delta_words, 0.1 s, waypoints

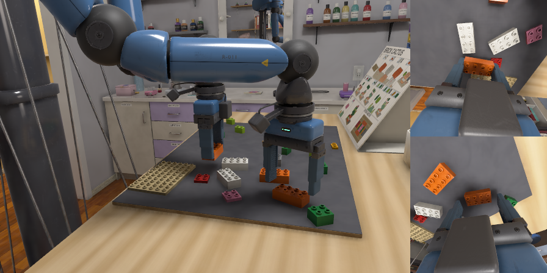R 154 268 560, 0 100 0, 71 0 -70, 82. L 7 251 718, 1 100 0, -37 1 -93, 62. Base. Camera 321, -1 29 96, 100 5 0

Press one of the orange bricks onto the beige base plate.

R right 0 tipaway 0 L left 124 down 20 near 17 tipaway 0 close 10 B500500500
